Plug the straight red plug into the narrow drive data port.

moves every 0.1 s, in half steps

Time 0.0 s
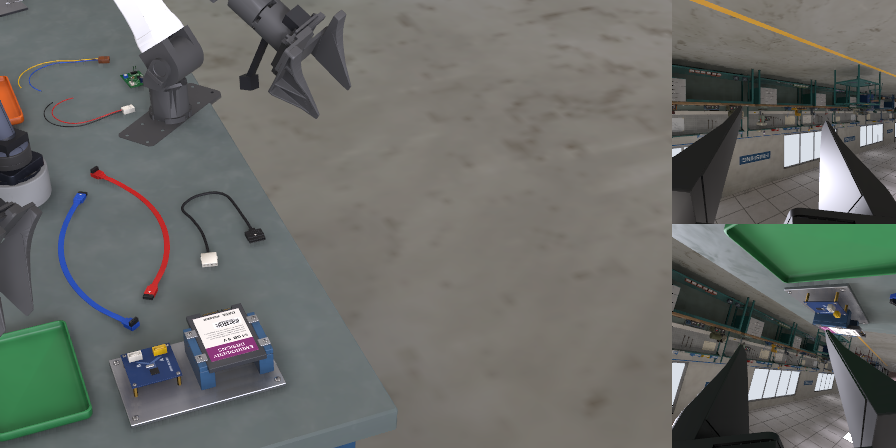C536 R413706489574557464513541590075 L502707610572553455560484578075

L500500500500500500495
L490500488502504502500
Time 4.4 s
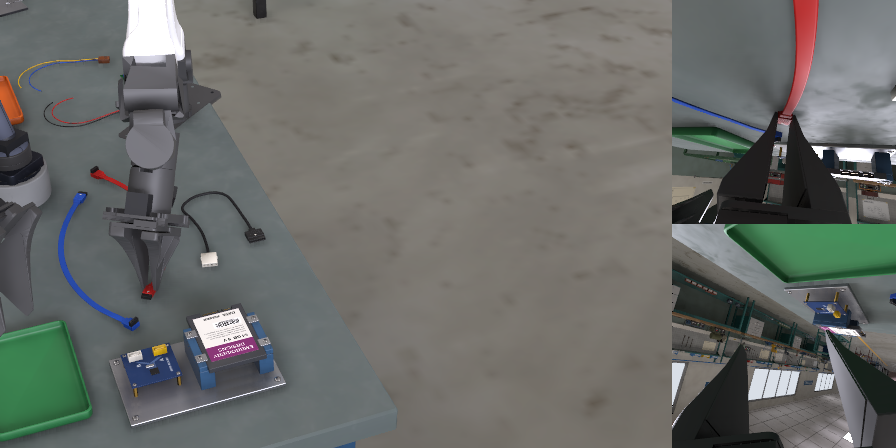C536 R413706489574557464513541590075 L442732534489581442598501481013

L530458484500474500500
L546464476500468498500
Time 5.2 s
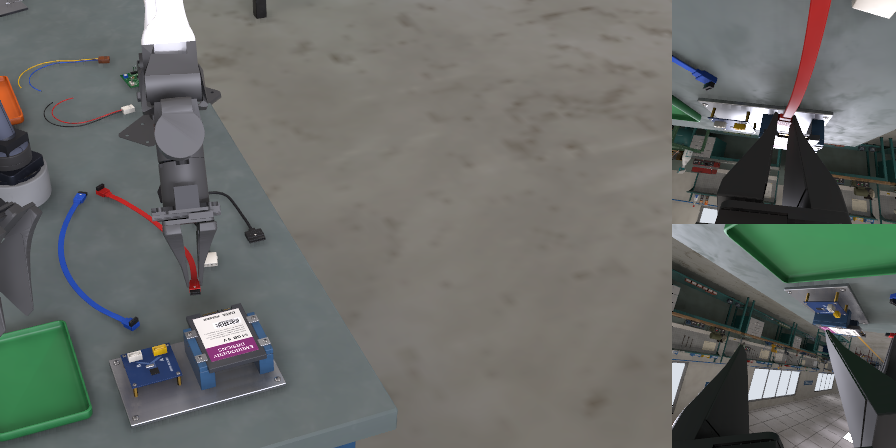C536 R413706489574557464513541590075 L460724525513581443597500522013

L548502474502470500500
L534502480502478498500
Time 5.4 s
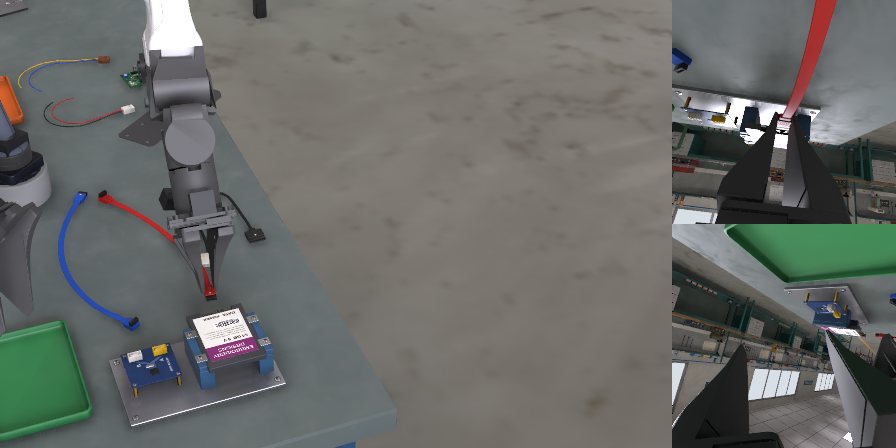C536 R413706489574557464513541590075 L464724522518581444595501532013

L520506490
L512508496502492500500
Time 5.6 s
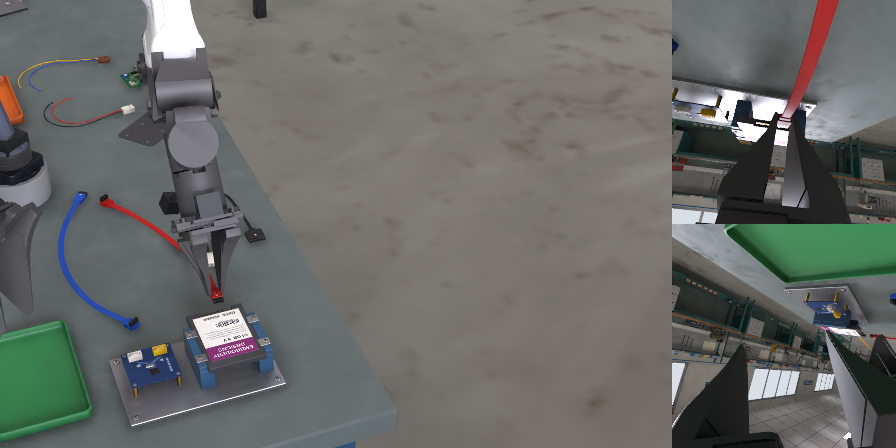C536 R413706489574557464513541590075 L466724521521581445593500535013

hold
hold
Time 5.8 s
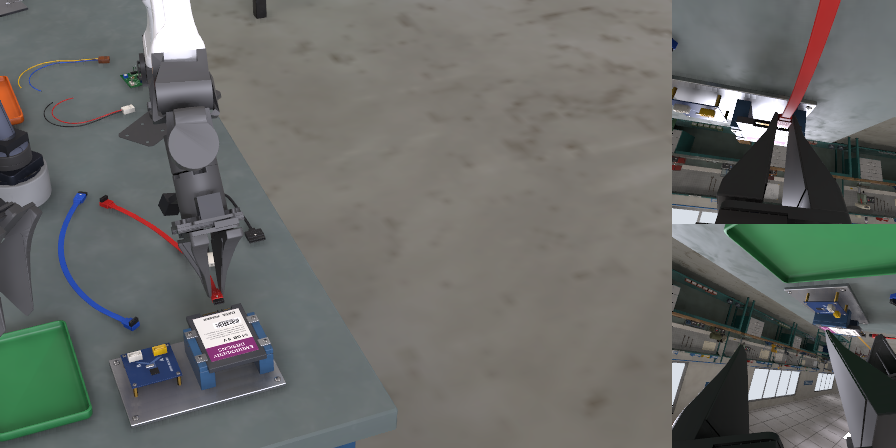C536 R413706489574557464513541590075 L466724520521581445593500536013

L512510496500496498500
L516514492498494498500
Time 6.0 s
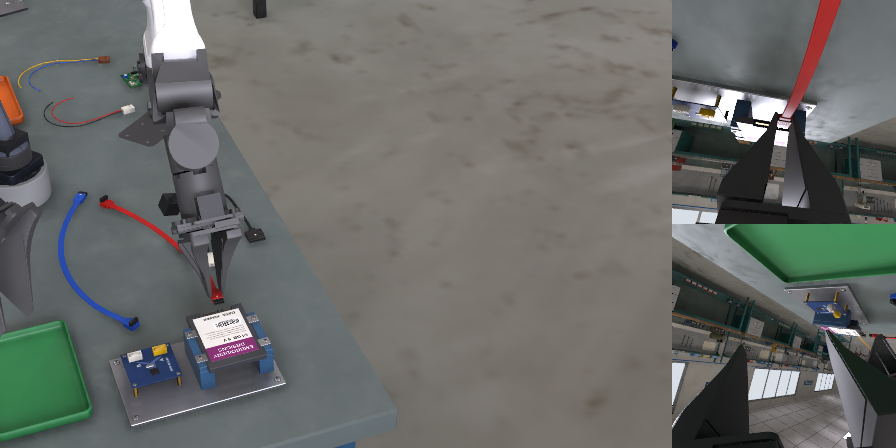C536 R413706489574557464513541590075 L466724520521581445593500536013

L516514490
L516512490498494498500
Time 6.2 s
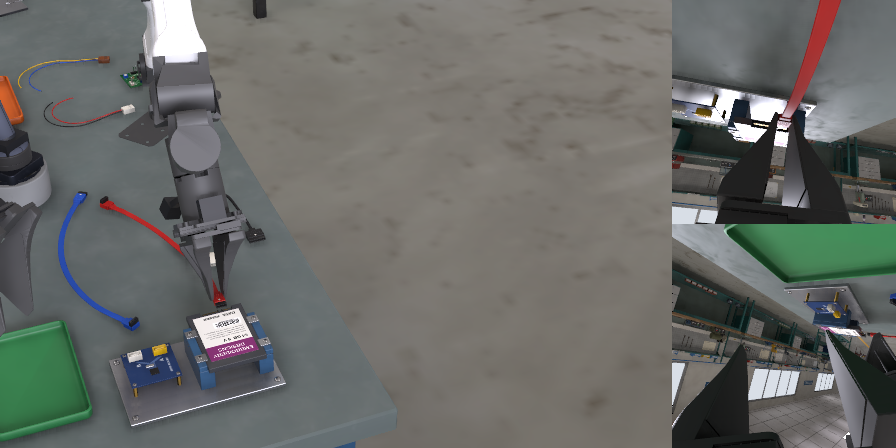C536 R413706489574557464513541590075 L467725520522580444593500537013

L514508488496496498500
L514502484494496498500
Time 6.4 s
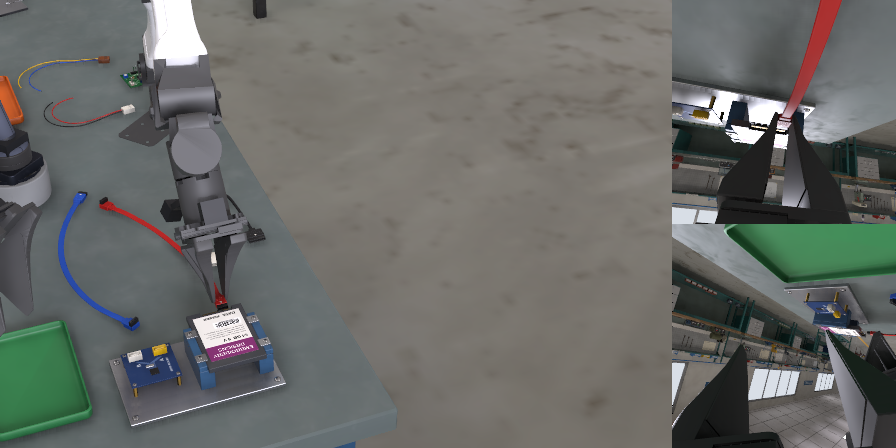C536 R413706489574557464513541590075 L467725519522580444593500537013

L512500486494496498500
hold
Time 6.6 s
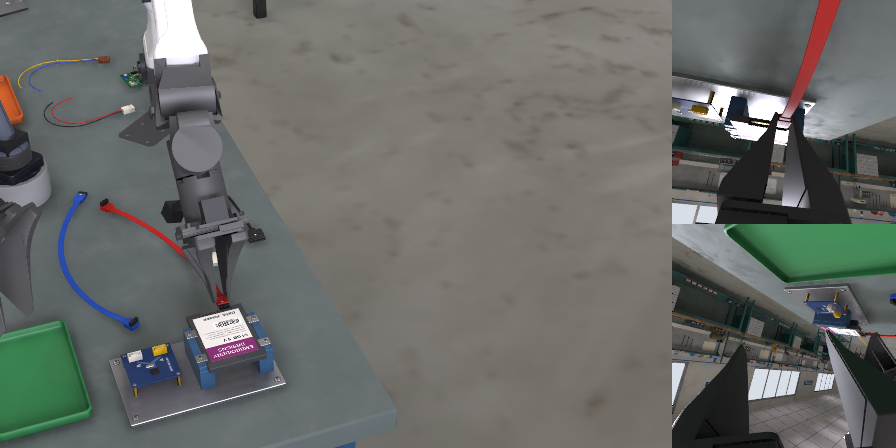C536 R413706489574557464513541590075 L468724519523579443593500538013

L510506490
hold
L510502488496496498500
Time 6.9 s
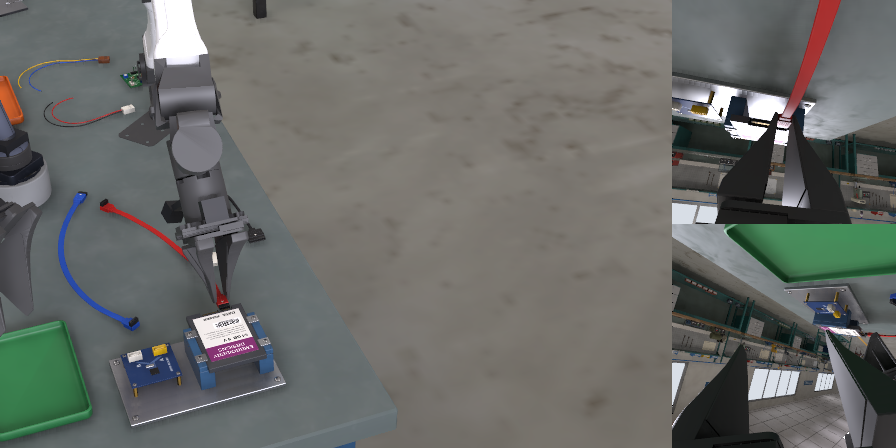C536 R413706489574557464513541590075 L468725519523579443593500538013

L514486472490498496500
L518466452484498496500
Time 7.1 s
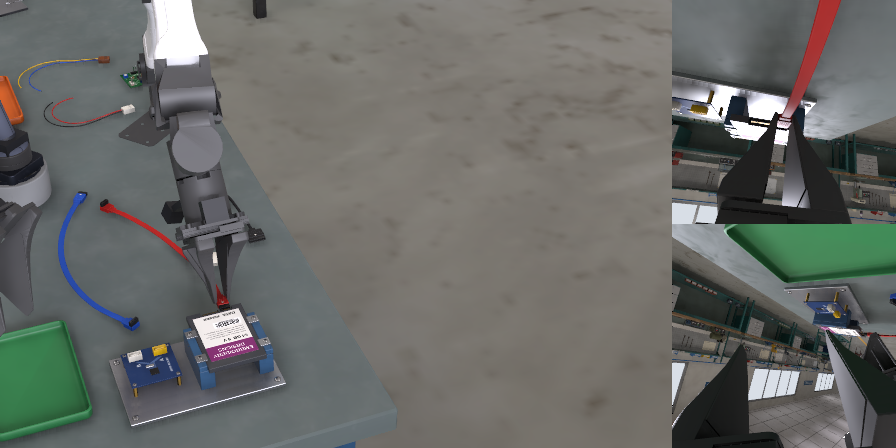C536 R413706489574557464513541590075 L468724518523579443593500538013

L528442426470496492500
L538416398454496486500
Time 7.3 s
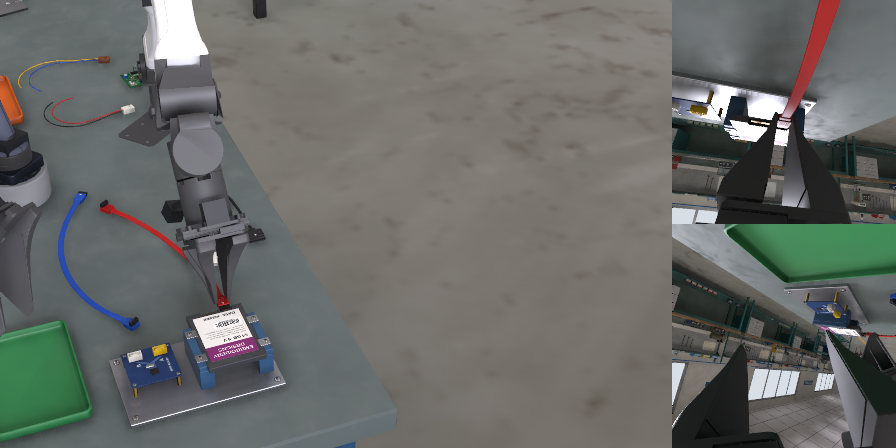C536 R413706489574557464513541590075 L468724518523580444593500538013

L546388374436494482500
L556358354422492478500
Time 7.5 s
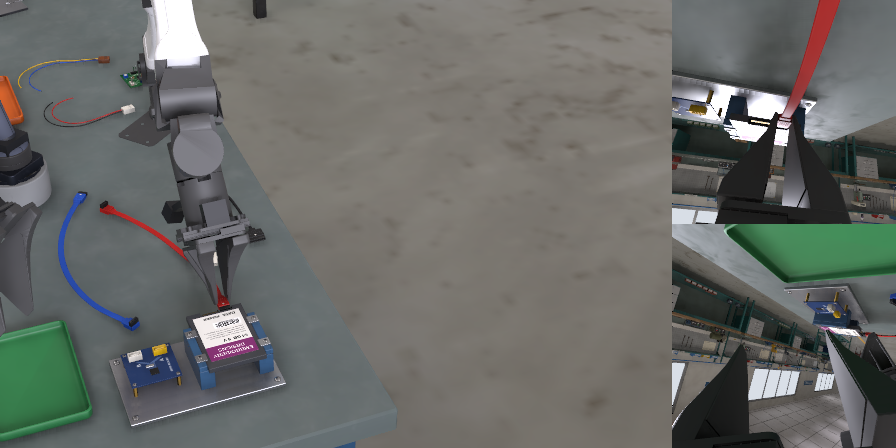C536 R413706489574557464513541590075 L468724517523580444592500538013

L564326334408492474500
L574292316394490470500
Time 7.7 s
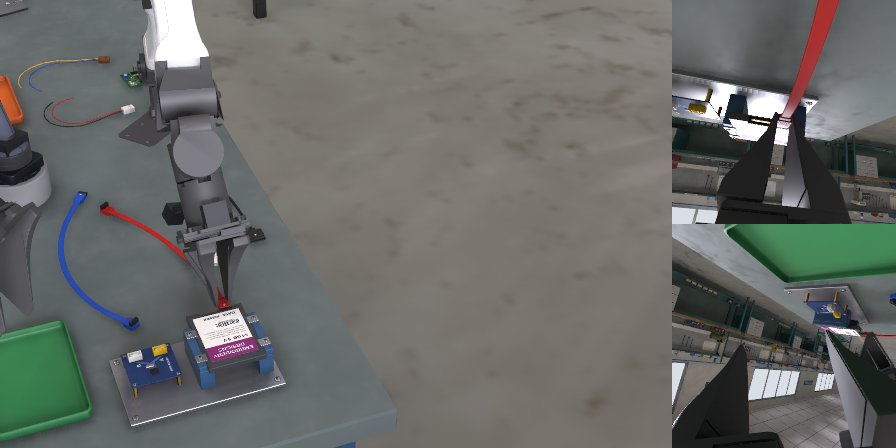C536 R413706489574557464513541590075 L469724516524579444592500538013

L582256306380488466500
L590226294366488464500
L590220292364488462500
L588226294368488462500
L580254308380488466500
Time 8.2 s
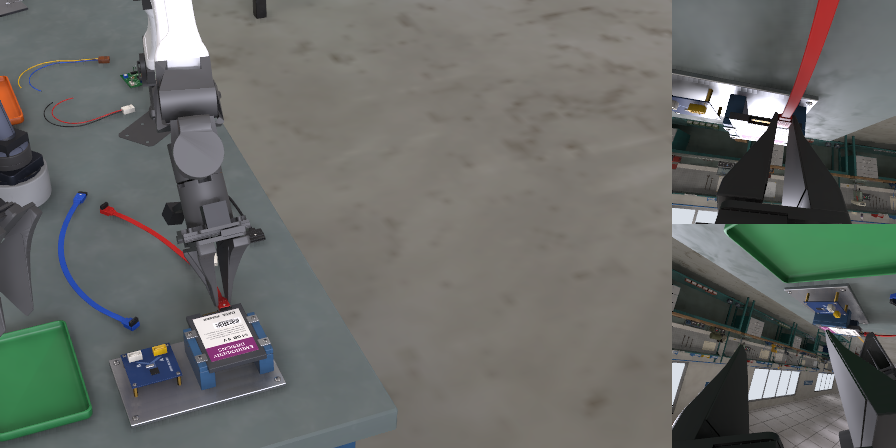C536 R413706489574557464513541590075 L469724516524579444592500538013

L570288326392490470500
L562320342406492474500
L554352360422494478500
L544382382436494482500
L534412404448496486500
L524436430462498490500
L516462456478498494500
L506486484492500498500
L498506512506500502500
L488522542520500506500
L480536568532502510500
L480540572534502510500
L480536568
L486528554526500508500
L490520536518500506500
L496510520510500504500
L498502506504500502500
L498502504502500502500
L498500504
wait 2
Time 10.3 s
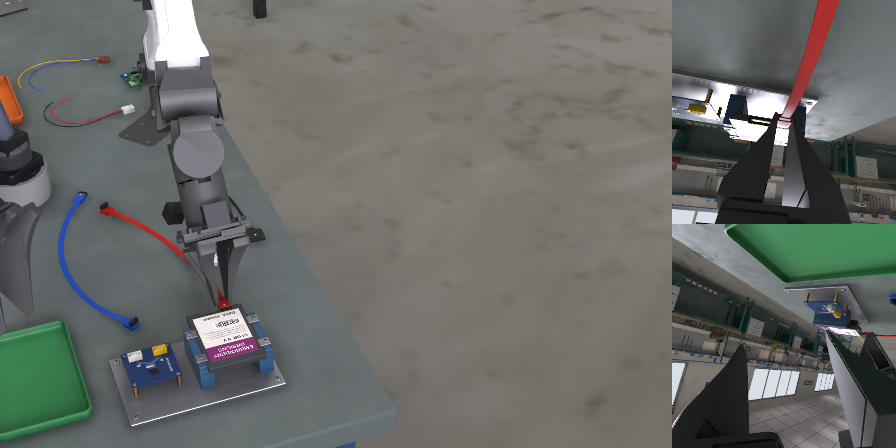C536 R413706489574557464513541590075 L468724517523581445593500538013

L498500502502500500514
L498500502500500500525
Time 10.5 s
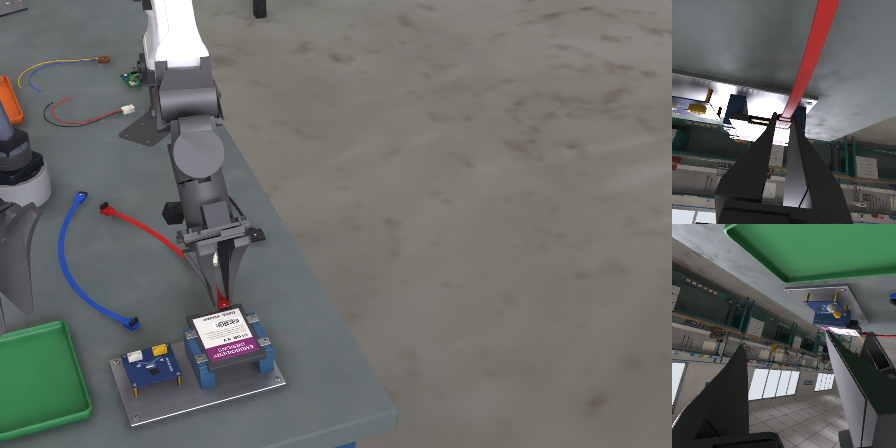C536 R413706489574557464513541590075 L468724517523581445593499537026

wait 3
L498496502
L498476502498500500500
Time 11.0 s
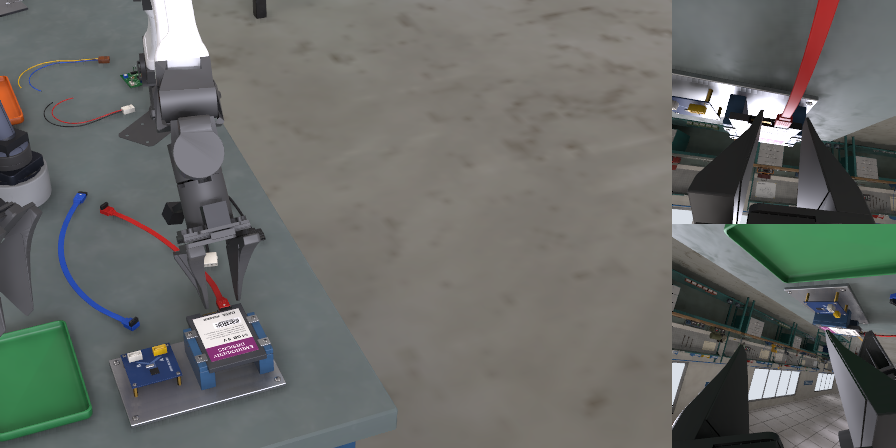C536 R413706489574557464513541590075 L468724517523580445593499537038

L498452502496500500510
L494430506
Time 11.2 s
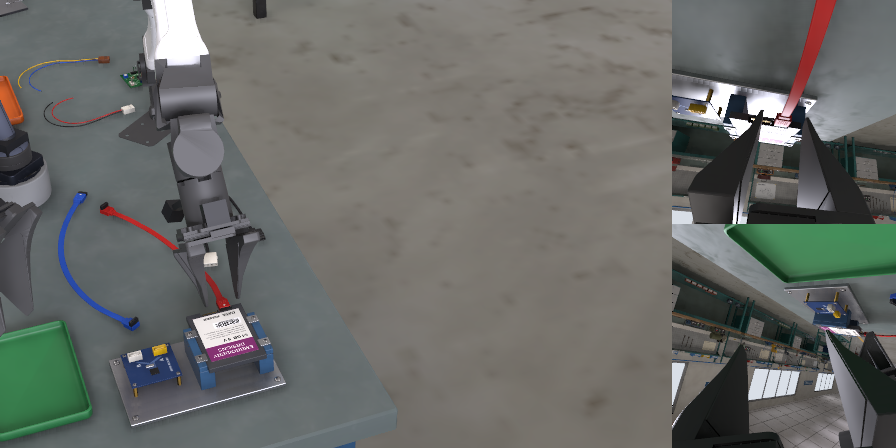C536 R413706489574557464513541590075 L467723518522581446593500537044

L496412510494498498514
L492406514
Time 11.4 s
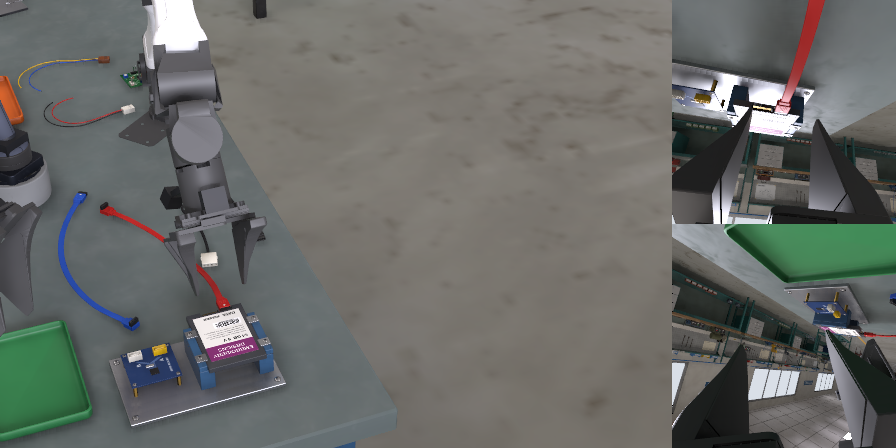C536 R413706489574557464513541590075 L467718519522581446593499538058

L490412518494500498511
L488428516
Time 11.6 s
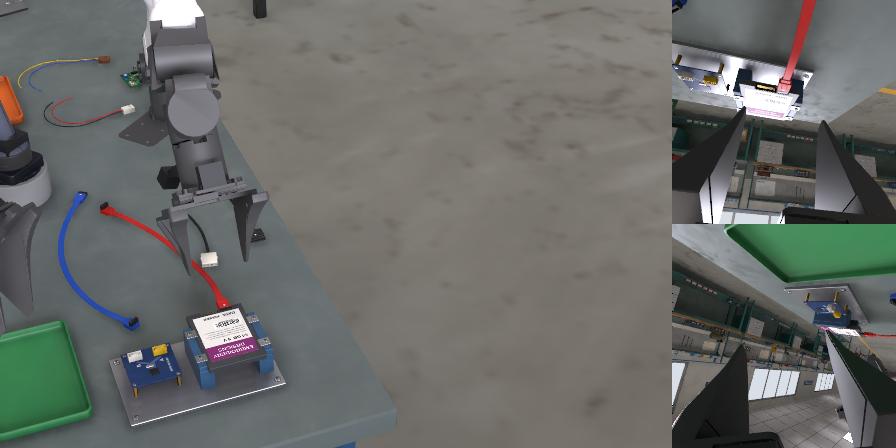C536 R413706489574557464513541590075 L467711521523580445593499538069

L490446514
L494464508
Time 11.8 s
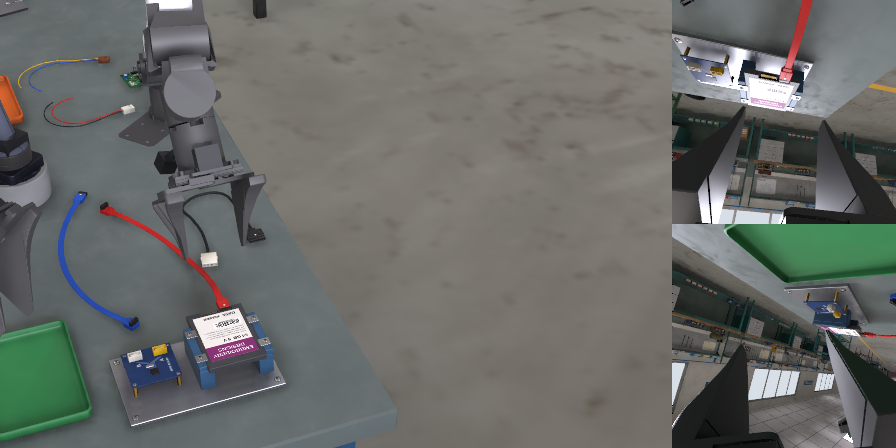C536 R413706489574557464513541590075 L466707522523580445593500537069

hold
hold
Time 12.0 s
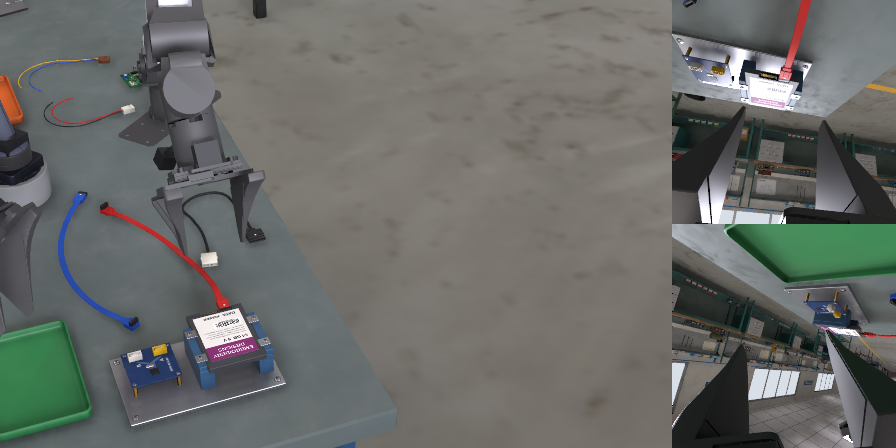C536 R413706489574557464513541590075 L466707523522581445593499537069

hold
hold
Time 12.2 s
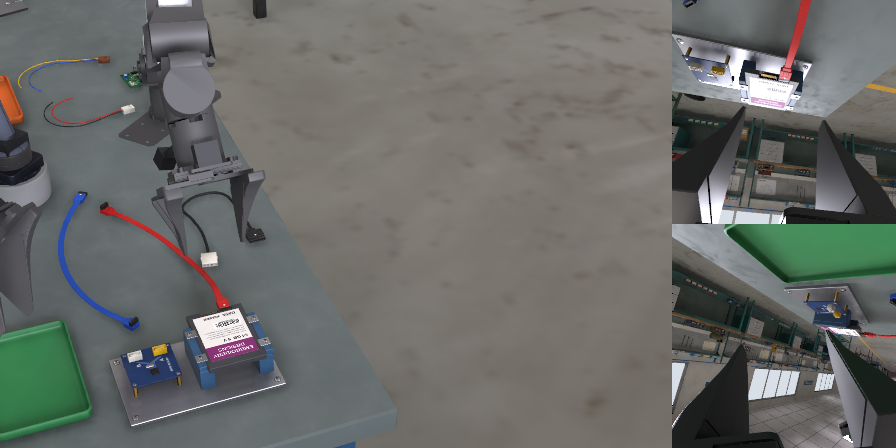C536 R413706489574557464513541590075 L466707523522581445593499537069

hold
hold
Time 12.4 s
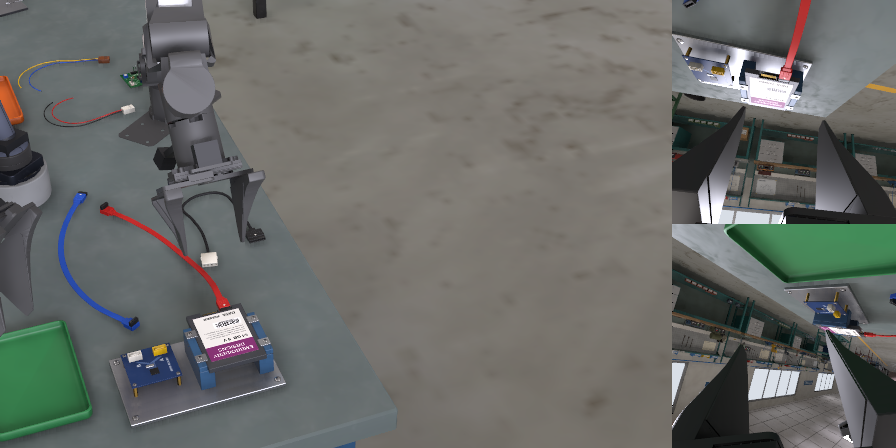C536 R413706489574557464513541590075 L466707523522581445593499537069

hold
hold
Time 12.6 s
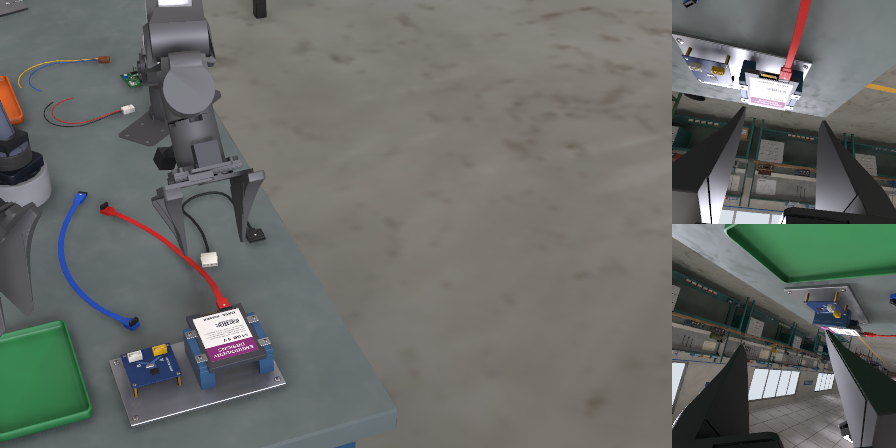C536 R413706489574557464513541590075 L466707523522581445593499537069

done
